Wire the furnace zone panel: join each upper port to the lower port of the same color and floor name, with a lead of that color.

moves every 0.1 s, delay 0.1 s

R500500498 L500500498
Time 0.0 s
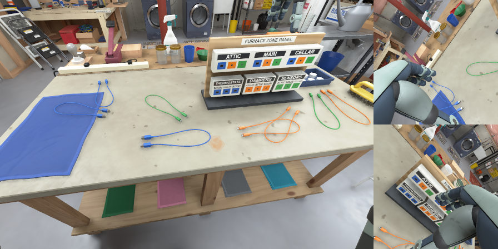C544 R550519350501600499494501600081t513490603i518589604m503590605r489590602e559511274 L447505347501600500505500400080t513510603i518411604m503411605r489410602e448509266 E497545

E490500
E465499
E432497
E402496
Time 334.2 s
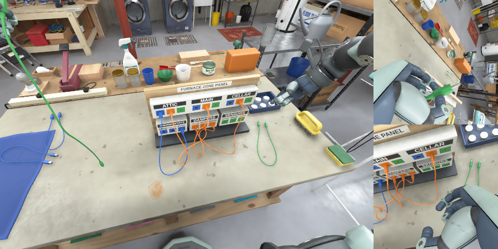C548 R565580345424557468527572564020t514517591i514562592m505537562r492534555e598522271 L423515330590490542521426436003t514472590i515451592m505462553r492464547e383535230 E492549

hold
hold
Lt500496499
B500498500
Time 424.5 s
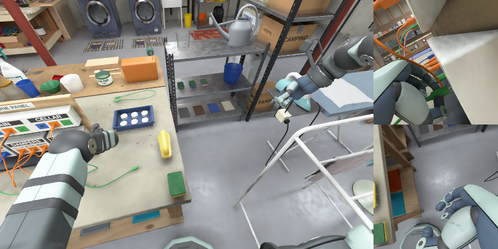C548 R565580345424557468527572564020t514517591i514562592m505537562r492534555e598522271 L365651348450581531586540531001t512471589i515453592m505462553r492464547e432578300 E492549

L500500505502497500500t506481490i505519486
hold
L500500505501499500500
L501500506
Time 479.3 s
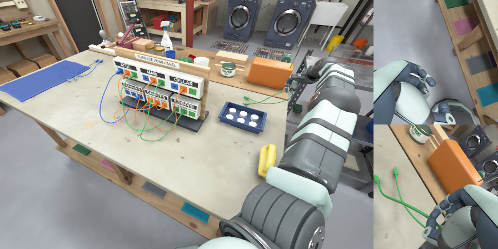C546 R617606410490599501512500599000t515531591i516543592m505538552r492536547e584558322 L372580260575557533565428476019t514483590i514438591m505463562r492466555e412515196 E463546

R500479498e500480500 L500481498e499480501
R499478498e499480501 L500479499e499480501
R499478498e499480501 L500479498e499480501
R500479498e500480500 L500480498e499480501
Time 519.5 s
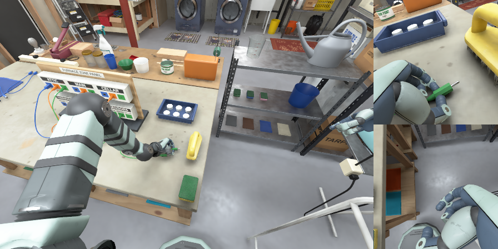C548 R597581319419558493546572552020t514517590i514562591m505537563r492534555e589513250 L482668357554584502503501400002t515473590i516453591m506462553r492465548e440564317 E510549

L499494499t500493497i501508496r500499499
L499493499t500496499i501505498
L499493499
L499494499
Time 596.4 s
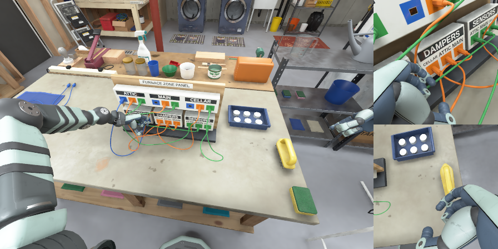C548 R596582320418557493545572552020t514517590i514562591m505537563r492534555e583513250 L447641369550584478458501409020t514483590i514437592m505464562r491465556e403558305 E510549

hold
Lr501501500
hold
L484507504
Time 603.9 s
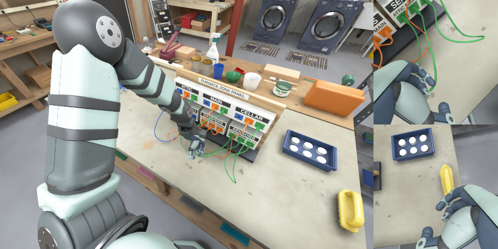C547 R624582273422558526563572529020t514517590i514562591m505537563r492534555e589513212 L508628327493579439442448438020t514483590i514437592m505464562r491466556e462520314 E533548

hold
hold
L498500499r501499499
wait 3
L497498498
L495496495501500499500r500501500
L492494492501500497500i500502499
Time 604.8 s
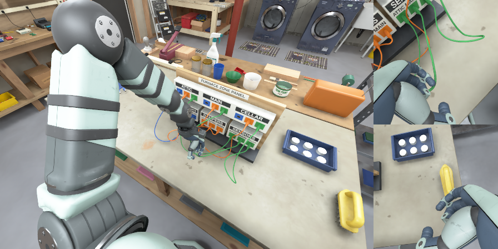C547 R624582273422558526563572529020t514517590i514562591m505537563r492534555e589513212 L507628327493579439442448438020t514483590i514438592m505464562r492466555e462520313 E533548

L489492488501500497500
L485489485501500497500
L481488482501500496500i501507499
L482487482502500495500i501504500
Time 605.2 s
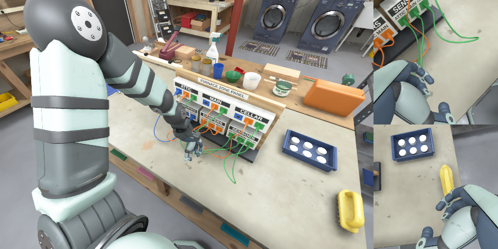C547 R624582273422558525563572529020t514517590i514562591m505537563r492534555e588513211 L504625322497580441439451437021t514483590i513436591m505464562r492466556e455516309 E533548

L484488484502500495500i500500501
L488490487502500496500
L491492490501500497500
L494494492501500498500i500499500
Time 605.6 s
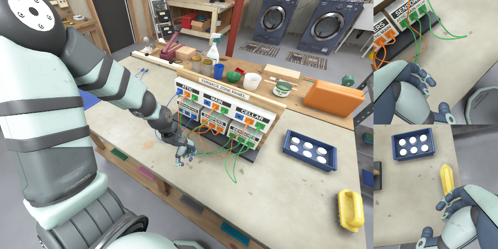C547 R624581273423558526563572529020t514517590i514562591m505537563r492534555e590513213 L499620316503583444436458436019t514483590i514439592m505464562r492467555e447513304 E533548

L495496494
L496497496
hold
hold
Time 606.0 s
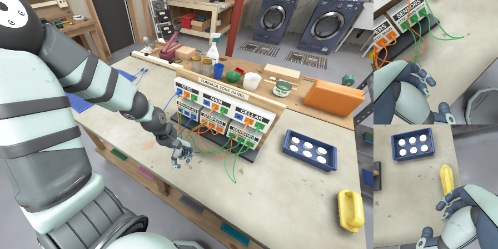C547 R624582273422558526563572529020t514517590i514562591m505537563r492534555e589513213 L496618314504583444435460435020t514483590i514438592m505464562r492467555e442511300 E533548

hold
hold
hold
L499500499500500499500
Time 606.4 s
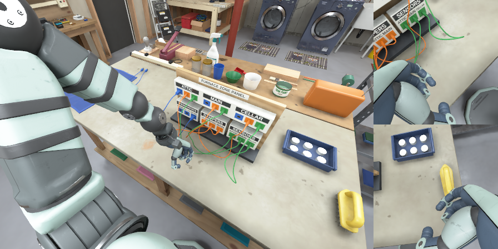C547 R624582273423558526563572529020t514517590i514562591m505537563r492534555e589513213 L496618314504583444435460435020t514483590i514438592m505464562r492467555e443511300 E533548

hold
hold
hold
hold
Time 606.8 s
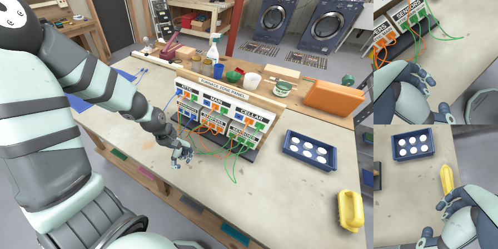C547 R624582273423558526563572529020t514517590i514562591m505537563r492534555e589513213 L496618314505583444435460435020t514483590i514438592m505464562r492467555e442511301 E533548

hold
hold
hold
B500502500
B500505500
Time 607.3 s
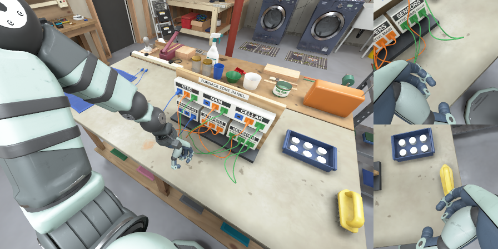C547 R624582273423558526563572529020t514517590i514562591m505537563r492534555e589513213 L496618314505583444435460435020t514483590i514438592m505464562r492467555e442511301 E533548

B500510499
B499515497
B498521496
B498526496
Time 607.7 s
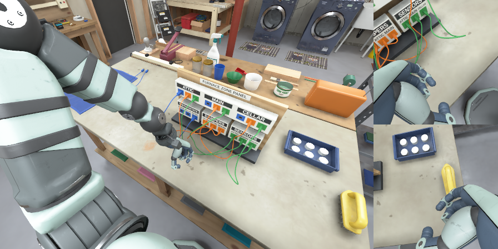C547 R624582274422558526563572529020t514517590i514562591m505537563r492534555e588513213 L496618314504583444435460435020t514483590i514438592m505464562r492467555e441512301 E533548

B498531495
B498535494
B498540493
B498545493
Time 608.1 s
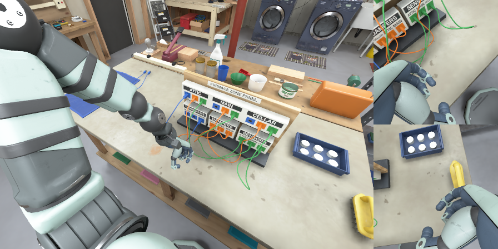C547 R624581274423558526563572529020t514517590i514562591m505537563r492534555e589513213 L496618314505583444435460435020t514483590i514438592m505464562r492467555e442512301 E533548

B497549492
B497552491
B497556491
B497558490
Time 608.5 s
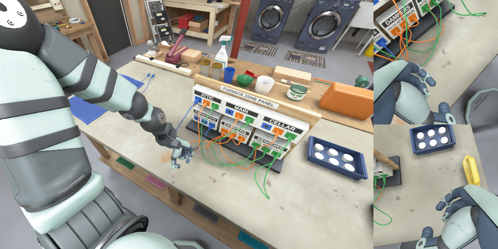C547 R624582273422558526563572529020t514517590i514562591m505537563r492534555e588513213 L496618314505583444435460435020t514483590i514438592m505464562r492467555e441512301 E533548

B496561490
B496563489
B497565489
B497566489
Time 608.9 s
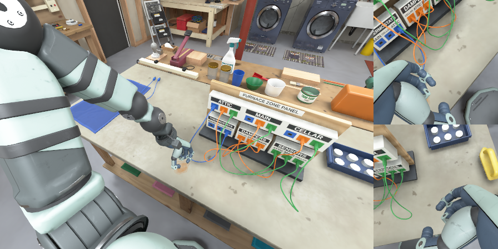C547 R624582273422558526563572529020t514517590i514562591m505537563r492534555e589513213 L496618314505583444435460435020t514483590i514438592m505464562r492467555e442511301 E533548

B496568489
B496568489
B496569488
B496569488
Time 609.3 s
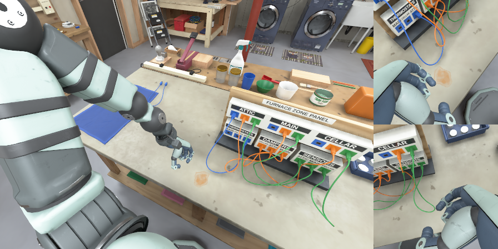C547 R624582273422558526563572529020t514517590i514562591m505537563r492534555e589513213 L496618314505583444435460435020t514483590i514438592m505464562r492467555e442511301 E533548

B496567489
B497566489
B497565489
B497563489
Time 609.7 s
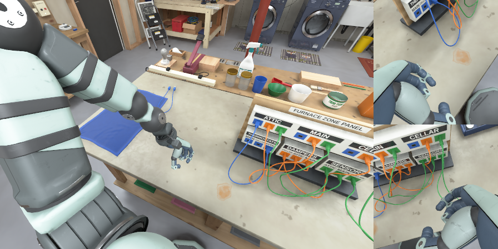C547 R625581273423558526563572529020t514517590i514562591m505537563r492534555e590513213 L496618314505583444435460435020t514483590i514438592m505464562r492467555e443512301 E533548

B496560490
B496558491
B497554491
B498550491
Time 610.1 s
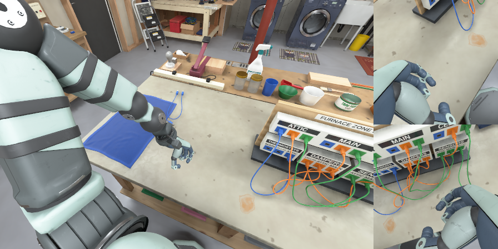C547 R624582273423558526563572529020t514517590i514562591m505537563r492534555e589513212 L496618313505583444435460435020t514483590i514438592m505464562r492467555e442511300 E533548

B497547492
B497543493
B498539494
B498534494
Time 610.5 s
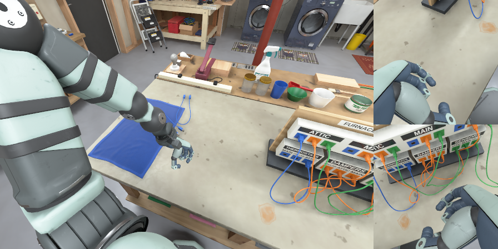C547 R625581273423558525563572529020t514517590i514562591m505537563r492534555e590513212 L496618313505583444435460435020t514483590i514438592m505464562r492467555e443512300 E533548

B498529495
B498524496
B499519497
B499513498
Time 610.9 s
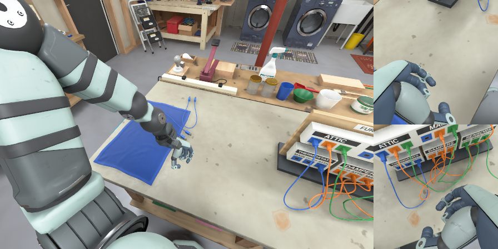C547 R625581273423558526563572529020t514517590i514562591m505537563r492534555e590513212 L497618313505583444435460435020t514483590i514438592m505464562r492467555e443511300 E533548

B500508499
hold
hold
hold
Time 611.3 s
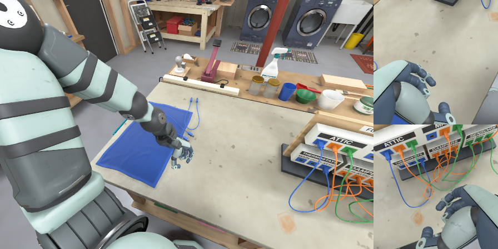C547 R625581273423558526563572529020t514517590i514562591m505537563r492534555e590513212 L497618313505583444435460435020t514483590i514438592m505464562r492467555e443512300 E533548

hold
hold
hold
hold
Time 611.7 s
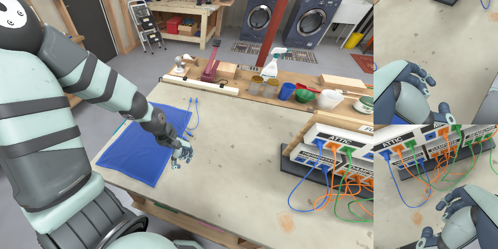C547 R624582273422558526563572529020t514517590i514562591m505537563r492534555e589513213 L496618314505583444435460435020t514483590i514438592m505464562r492467555e442511301 E533548

hold
hold
L499502504500501499500
L499506511500502497500
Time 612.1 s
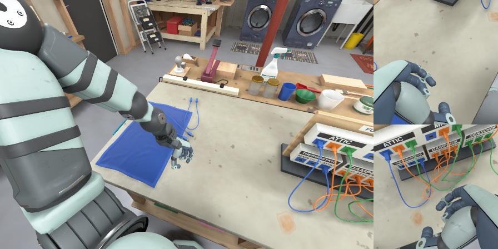C547 R624582273423558526563572529020t514517590i514562591m505537563r492534555e589513213 L496618314505583444435460435020t514483590i514438592m505464562r492467555e442511301 E533548

L498511520499503494500
L497515528499504492500
L496520536500505490500
L496523541500505489500
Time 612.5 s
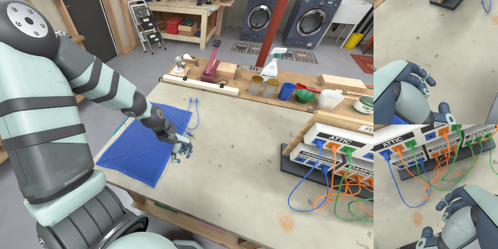C547 R624582273422558526563572529020t514517590i514562591m505537563r492534555e589514213 L496623322509582443429465439020t514483590i514438592m505464562r492467555e439518309 E533548

L496524542500502489500
L496523541501500489500
L496523541502498489500
L497523541503497490500
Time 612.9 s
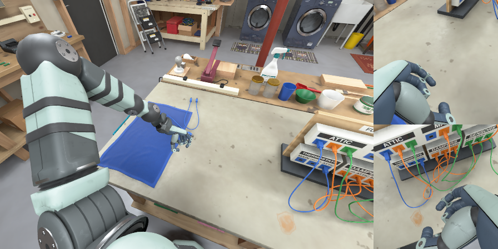C547 R624582273423558526563572529020t514517590i514562591m505537563r492534555e589513212 L495633341520580443422478442020t514483590i514438592m505464562r492467555e434535322 E533548

L497523541504495492500
L497523541504493493500
L497523540505491495500
L497523539506490496500
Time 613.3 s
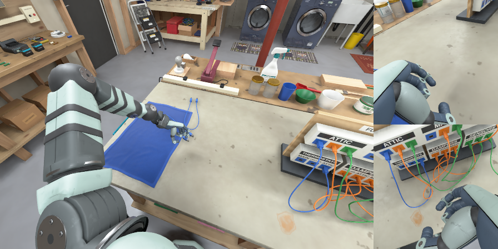C547 R624581273423558526563572529020t514517590i514562591m505537563r492534555e589513212 L493644360534579449424491435020t514483590i514438592m505464562r492467555e432552329 E533548

L498523534505491498500
L498524528505492499500
L500522519504494499500
L500520511502496500500
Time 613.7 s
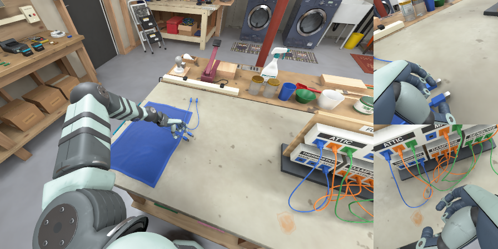C547 R624581273423558526563572529020t514517590i514562591m505537563r492534555e589513212 L492655376543581460433498426020t514483590i514438592m505464562r492467555e434566333 E533548

L500514504
L500509500
hold
hold
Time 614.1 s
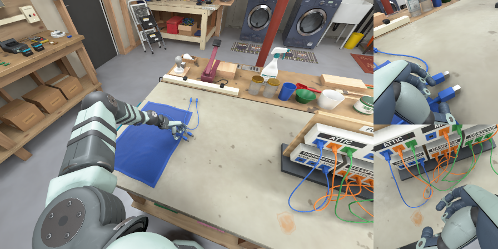C547 R624581273423558526563572529020t514517590i514562591m505537563r492534555e589513212 L492662379544582463436499423020t514483590i514438592m505464562r492467555e436574334 E533548

hold
hold
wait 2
L501499498
L502499498
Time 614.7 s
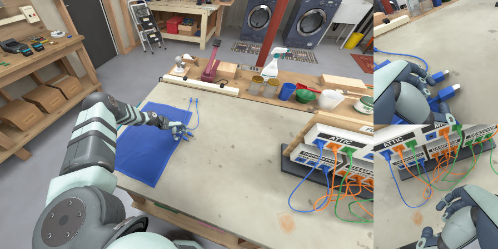C547 R624581273423558526563572529020t514517590i514562591m505537563r492534555e589513212 L492662379544582463436499423020t514483590i514438592m505464562r492467555e436574334 E533548

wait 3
Lt500497500i500503500
L500500499t500499500i500501499
L501502499t500496500i500504499m500500499r500500499
L502503499501500499500t500499500i500502500m500500501r499500500
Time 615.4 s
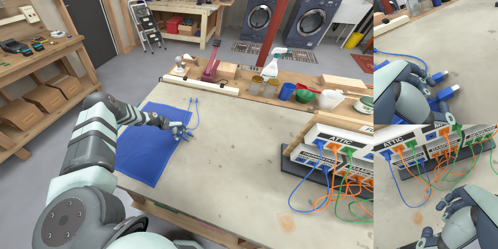C547 R624581273423558526563572529020t514517590i514562591m505537563r492534555e589513212 L493662379544582463436499423017t514482590i514440591m505464562r492467555e436574334 E533548

L502504499501499499500i500501500
L501504499t500496499i500504499m500500499r500499499
L501503500t500499500i500501500m500499500r501500500
L501503500t500498500i500503500
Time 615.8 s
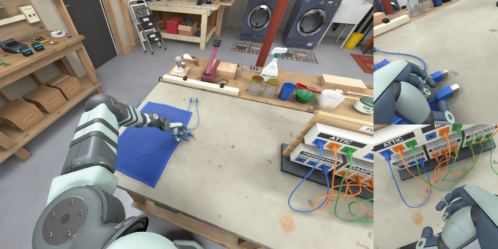C547 R624581273423558526563572529020t514517590i514562591m505537563r492534555e589513212 L493664379545582464437501423014t514480590i514442591m505464562r491466555e437576334 E533548

L502504499t500501501i500499501m500500501r500500501
L501504499
L500504499
L500504499
